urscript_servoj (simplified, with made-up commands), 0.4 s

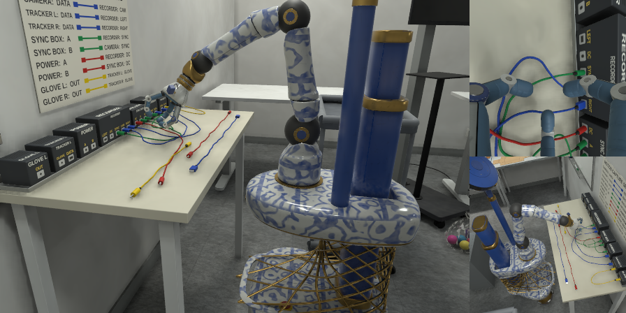R joints 2 2 -7 119 49 36 -16, 542 37 873, 56 36 -75, 78 -53 33, 41, tips 0 -28 133, 25 14 132, -24 14 132. Torso joints 301. Base. Camera 74 1070 1156, 18 -92 -35, -98 -19 1
servoj([0.0348, 0.0405, -0.1232, 2.0707, 0.8556, 0.6303, -0.2878])
rq_move(182)
set_thumb([0.000, -0.028, 0.133])
set_index([0.025, 0.014, 0.132])
set_middle([-0.024, 0.014, 0.132])
set_torso([0.301])
set_base([0.000, 0.000, 0.0000])

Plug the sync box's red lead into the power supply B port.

servoj([-0.0255, 0.0401, -0.0554, 2.0557, 0.8062, 0.7829, -0.3955])
rq_move(183)
set_thumb([0.000, -0.029, 0.133])
set_middle([-0.025, 0.014, 0.133])
